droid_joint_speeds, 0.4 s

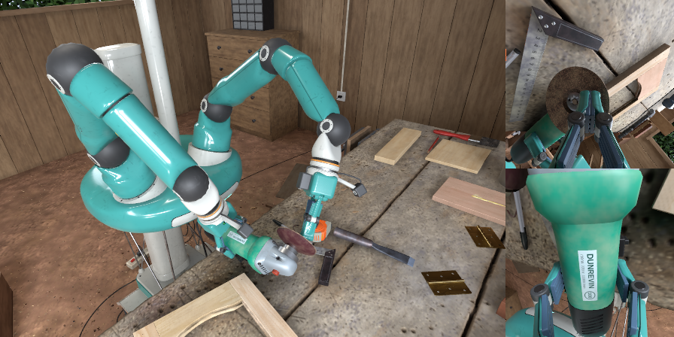R joints -1 32 118 9 29 -9, 450 -106 814, 3 41 -91, 5 -91 -41, 58. L joints -14 51 76 17 45 47, 605 -34 877, 12 -55 -83, 69 -56 47, 0. Torso joints 469. Camera 912 -498 1362, -61 61 -50, 73 68 -6

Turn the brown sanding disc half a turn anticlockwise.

[0.00, 0.00, 0.00, 0.00, 0.00, 0.00, 0.49, 0.10, 0.08, -0.04, 0.03, -0.02, -0.12, 1.00, 0.000]
